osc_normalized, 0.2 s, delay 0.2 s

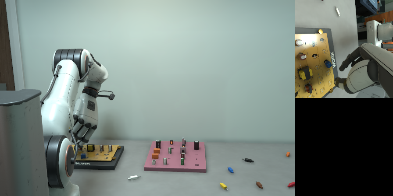R 653 143 102, -5 57 -82, -85 -45 -27, 10, tips 30 45 177, 30 94 181, 8 57 91, -14 54 83, -30 53 77. Base. Camera -658 -344 593, 96 14 -23, 13 -99 -3

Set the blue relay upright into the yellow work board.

[-0.011, -0.032, 0.010, -0.131, -0.156, 0.525, 0.88, 0.000, 0.000, 0.000, 0.000, 0.000, 0.000, 0.000, 0.000, 0.000, 0.000, 0.000, 0.000, 0.000, 0.000, 0.000, 0.000, 0.000, 0.000]
